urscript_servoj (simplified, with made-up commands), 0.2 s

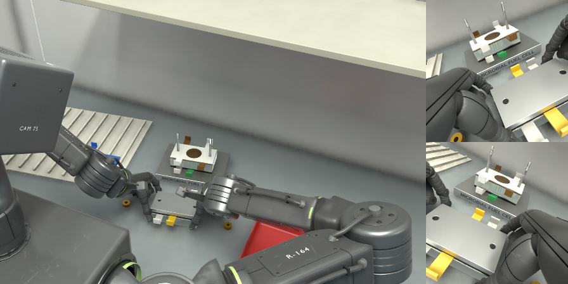R joints 98 50 -118 125 42 -42 97, 467 -81 826, -7 36 -93, 99 17 -1, 51, tips 12 -4 104, 12 82 106, 5 37 59, -9 34 52, -18 33 47. L joints 99 31 -119 129 34 -67 135, 450 20 822, 7 -37 -93, -98 -17 0, 46, tips 13 2 106, 12 -76 105, 5 -37 54, -8 -36 48, -18 -35 44. Torso joints 617. Base. Camera -169 -349 1575, 74 27 -62, 38 -92 4
right: servoj([1.7143, 0.8703, -2.0581, 2.1864, 0.7329, -0.7317, 1.6884])
right: rq_move(95)
right: set_thumb([0.012, -0.004, 0.104])
right: set_index([0.012, 0.082, 0.106])
right: set_middle([0.005, 0.037, 0.059])
right: set_ring([-0.009, 0.034, 0.052])
right: set_little([-0.018, 0.033, 0.047])
left: servoj([1.7258, 0.5369, -2.0839, 2.2433, 0.5856, -1.1670, 2.3552])
left: rq_move(111)
left: set_thumb([0.013, 0.002, 0.106])
left: set_index([0.012, -0.076, 0.105])
left: set_middle([0.005, -0.037, 0.054])
left: set_ring([-0.008, -0.036, 0.048])
left: set_little([-0.018, -0.035, 0.044])
set_torso([0.617])
set_base([0.000, 0.000, 0.0000])

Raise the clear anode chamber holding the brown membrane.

right: servoj([1.8239, 0.9053, -2.0542, 2.2191, 0.8812, -0.7434, 1.6091])
right: rq_move(101)
right: set_thumb([0.012, -0.003, 0.104])
right: set_index([0.012, 0.080, 0.105])
right: set_middle([0.005, 0.037, 0.062])
right: set_ring([-0.009, 0.034, 0.053])
right: set_little([-0.017, 0.033, 0.048])
left: servoj([1.8312, 0.5736, -2.0591, 2.2937, 0.6985, -1.1546, 2.3129])
left: rq_move(99)
left: set_thumb([0.013, 0.003, 0.105])
left: set_index([0.013, -0.081, 0.105])
left: set_middle([0.005, -0.037, 0.059])
left: set_ring([-0.008, -0.033, 0.051])
left: set_little([-0.018, -0.034, 0.046])
set_base([0.000, 0.000, -0.0004])
